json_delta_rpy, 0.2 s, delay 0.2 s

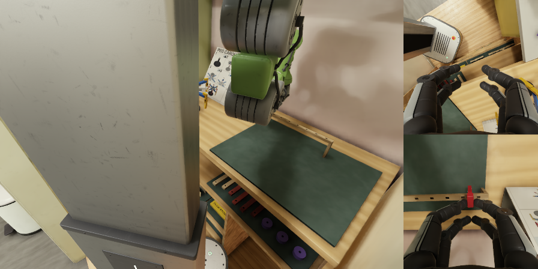R 549 -335 144, 0 0 -100, 63 78 0, 8, tips 18 -12 146, 18 12 148, -18 9 146, -18 -7 146. L 338 170 157, 2 -5 -100, 91 41 0, 39, tips 18 27 147, 18 -27 146, -18 -27 147, -18 27 146. Base. Camera -315 -180 558, 79 17 -60, 21 -98 0

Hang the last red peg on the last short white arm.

{"right": {"position": {"x": -6.9, "y": 6.8, "z": -0.1}, "grip": 0.00}}
